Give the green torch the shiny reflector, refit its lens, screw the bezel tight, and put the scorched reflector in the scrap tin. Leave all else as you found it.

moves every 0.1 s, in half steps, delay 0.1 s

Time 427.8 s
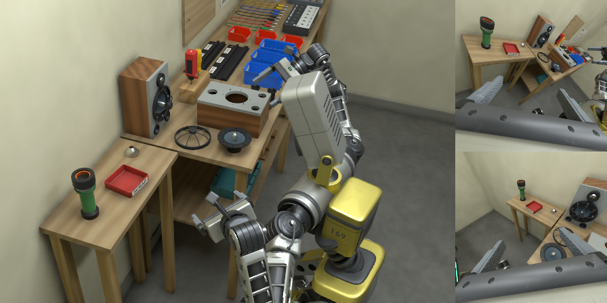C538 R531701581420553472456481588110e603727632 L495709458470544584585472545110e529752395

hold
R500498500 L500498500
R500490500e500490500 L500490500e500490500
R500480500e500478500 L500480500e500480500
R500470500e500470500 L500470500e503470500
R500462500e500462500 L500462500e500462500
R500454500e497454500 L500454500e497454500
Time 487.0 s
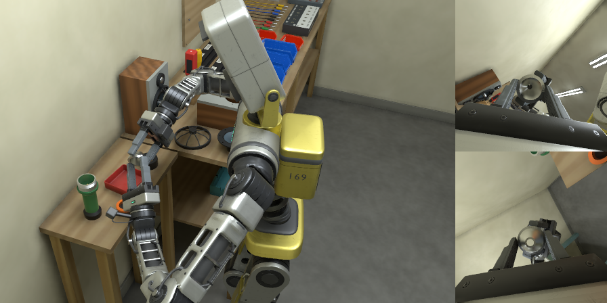C538 R439708499457544422541587527055e481706609 L440707499482444581565432466055e473715390

hold
hold
R502494517
R506482546
R508482563501498501500
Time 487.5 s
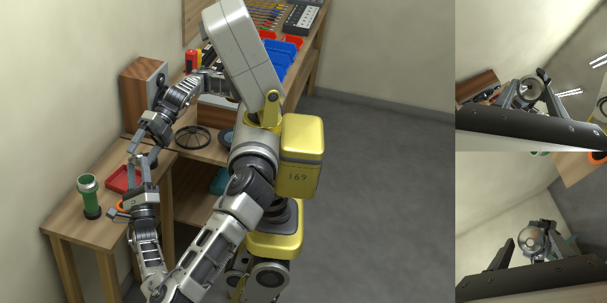C538 R439708500457544422541587527070e482706610 L440708498483443581565432466055e473715390

R507494564504498502503
R500514554513494502500 L500500500
R497532544525488504500
R493546539534486504500 L500504503492500500500
R494550538535486503500 L500508506480498499500
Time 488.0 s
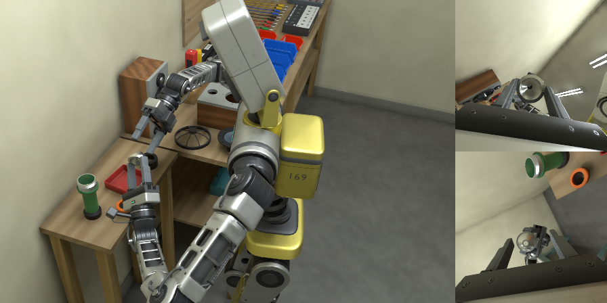C538 R440709516459551424538585537073e494700620 L440707499483444581565432466055e473715390

R494552541535486503500e500486503 L501512510469496499500
R494552541535484506500e500486503 L501516513463494498500
R493552539535484506500 L497518514463494498500
R493552539535486503500 L494520517463496498500
R492552542535486503500 L491520517463496498500e496472490
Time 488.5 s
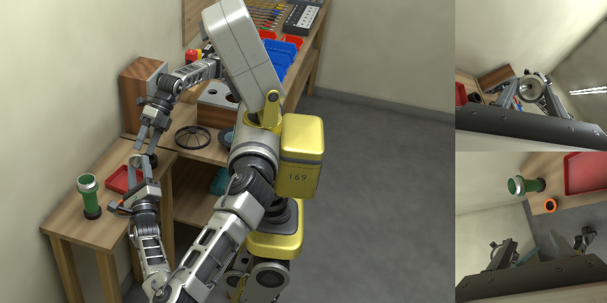C538 R438723526466572440527569567073e494697620 L439711501479467592565425489055e476709386

R492550542535486506500 L487522515462496497500
R492548542535484506500 L480520513462496497500
R492548542537484504500 L473518511463494498500
R490548542537486504500 L468516510463494498500
R491548541534486504500 L467516508463496498500
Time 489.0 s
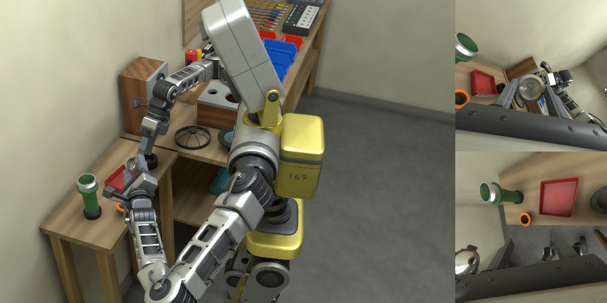C538 R436736538470587462513543589073e492697619 L435716505474501597563425518055e473703385

R493544539534486504500 L463514507465496497500
R496536534535486506500 L463514507463494496500
R496526525535484506500 L464516505462494497500e465466524
R496518520537484504500 L463516504463494498500
R497510514527490503500 L463514504463496498500
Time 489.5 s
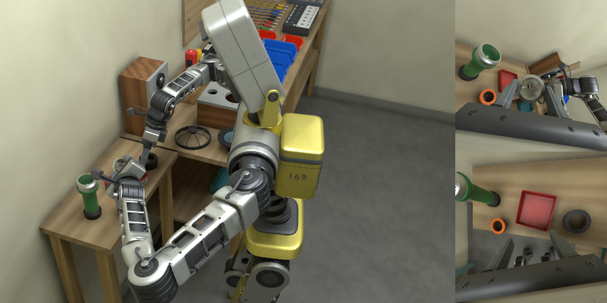C538 R435747547469594487499513599073e488698617 L425721507470534589560434545055e464693390

R498504507513496502500 L463514504463496498500
L464514503463494498500
L464512503463494498500
L464512503463496498500
L466512501463496498500
